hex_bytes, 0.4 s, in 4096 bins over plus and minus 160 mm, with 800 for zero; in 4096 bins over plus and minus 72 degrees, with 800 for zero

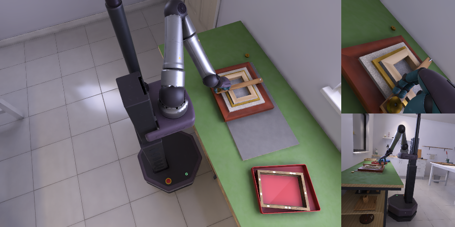R 247 1073 688, 1 100 -2, 80 0 60, 36, tips 15 21 124, 24 72 126, 6 72 126, -10 40 66, -22 39 59. Base. Camera 1989, -4 90 44, 100 4 0

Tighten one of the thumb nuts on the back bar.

8058018018017FF2FDA11800800800800800800800800800800800800800800800800800800
